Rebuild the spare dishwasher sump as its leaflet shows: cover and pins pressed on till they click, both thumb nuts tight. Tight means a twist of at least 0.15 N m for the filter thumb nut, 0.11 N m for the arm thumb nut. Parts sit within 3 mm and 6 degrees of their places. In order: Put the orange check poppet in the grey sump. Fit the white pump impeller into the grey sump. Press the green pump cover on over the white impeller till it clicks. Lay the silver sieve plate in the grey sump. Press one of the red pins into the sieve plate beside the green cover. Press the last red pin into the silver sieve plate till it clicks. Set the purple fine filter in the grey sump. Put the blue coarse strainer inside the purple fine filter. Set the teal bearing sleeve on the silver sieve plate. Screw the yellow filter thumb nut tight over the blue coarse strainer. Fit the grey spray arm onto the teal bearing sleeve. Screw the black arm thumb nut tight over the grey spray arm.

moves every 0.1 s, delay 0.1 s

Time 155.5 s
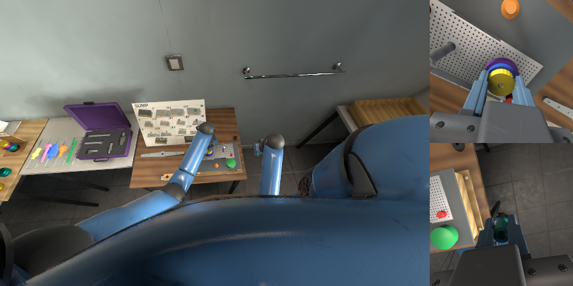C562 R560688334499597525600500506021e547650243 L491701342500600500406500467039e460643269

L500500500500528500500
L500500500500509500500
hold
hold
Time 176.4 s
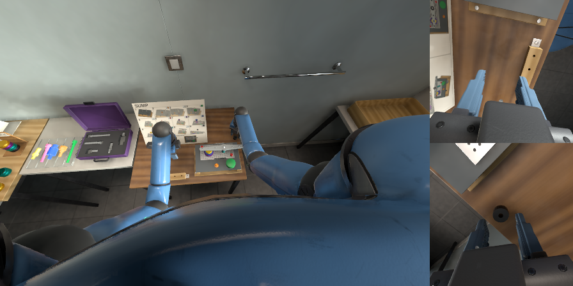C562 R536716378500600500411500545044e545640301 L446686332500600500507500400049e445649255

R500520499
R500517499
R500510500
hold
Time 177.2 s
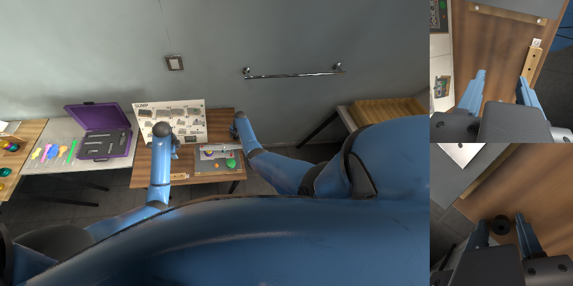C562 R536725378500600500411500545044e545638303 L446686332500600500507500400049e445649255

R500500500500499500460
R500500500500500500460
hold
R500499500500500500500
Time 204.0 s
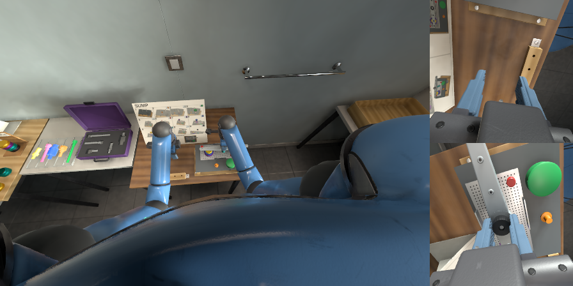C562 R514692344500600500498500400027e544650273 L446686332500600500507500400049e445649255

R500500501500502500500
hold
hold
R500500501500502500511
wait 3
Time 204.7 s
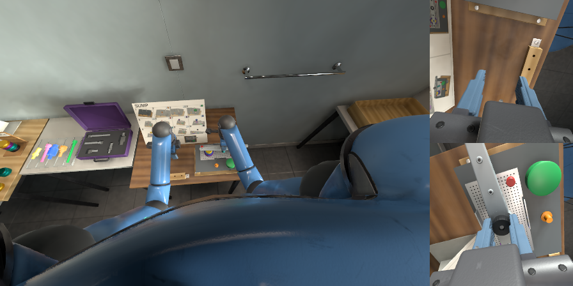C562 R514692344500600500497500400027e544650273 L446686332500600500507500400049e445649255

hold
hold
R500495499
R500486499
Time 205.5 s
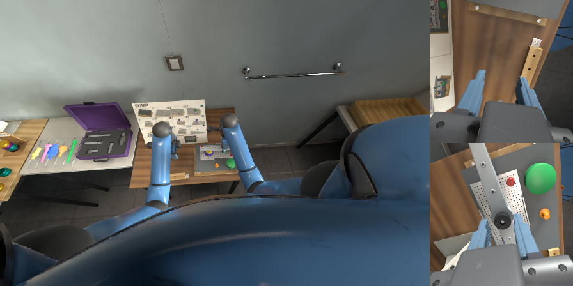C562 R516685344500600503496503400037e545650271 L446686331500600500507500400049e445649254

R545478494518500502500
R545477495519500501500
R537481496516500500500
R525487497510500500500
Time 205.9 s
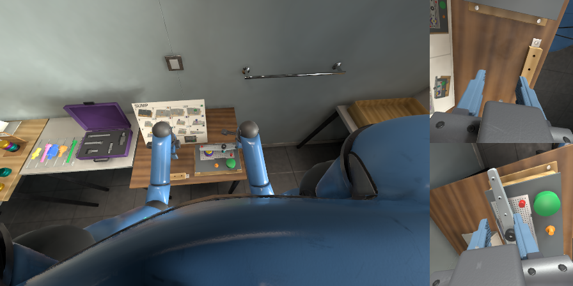C562 R534676342497596529495529404037e551651253 L446686332500600500507500400049e445649255

R513493500506500500500 L499500501
R504498501
hold
hold
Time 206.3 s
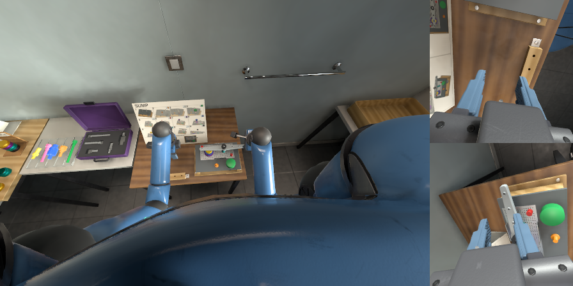C562 R541672341497592539495539408037e551650246 L446686332500600500507500400049e445649255

hold
hold
hold
hold
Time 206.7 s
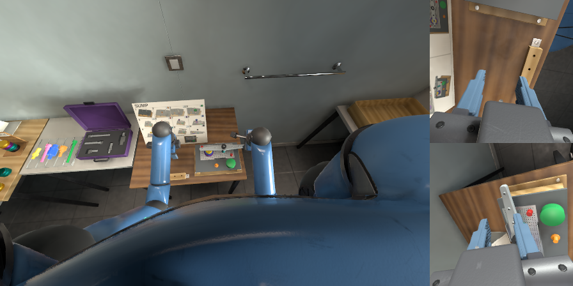C562 R541672341497592539495539408037e551650246 L446686332500600500507500400049e445649255

hold
hold
hold
hold
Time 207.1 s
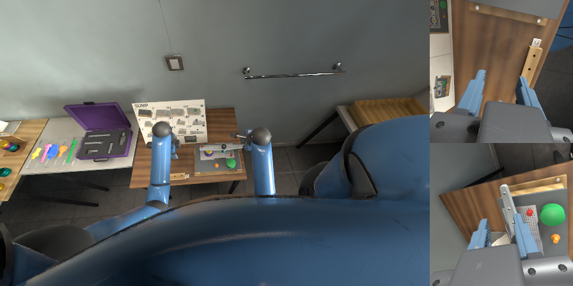C562 R541672341497592539495539408037e551650246 L446686332500600500507500400049e445649255

hold
hold
hold
hold
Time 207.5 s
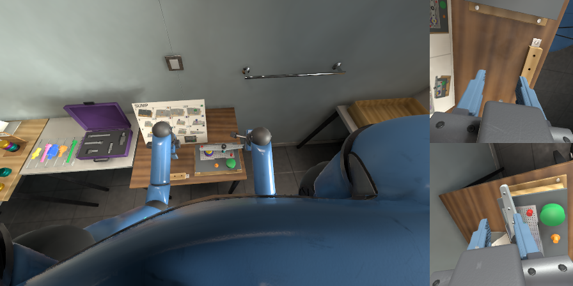C562 R541672341497592539495539408037e551650246 L446686332500600500507500400049e445649255

done
